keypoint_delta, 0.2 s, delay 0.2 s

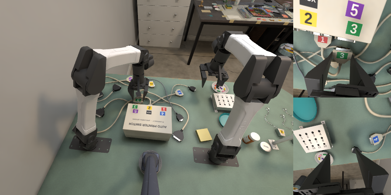R 350 518 452, 2 100 0, -100 2 9, 75. L -47 563 395, -1 98 -19, -100 0 10, 53. Camera 636, 0 81 59, 100 0 0

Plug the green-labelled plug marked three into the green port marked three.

L498515498507501511487503511
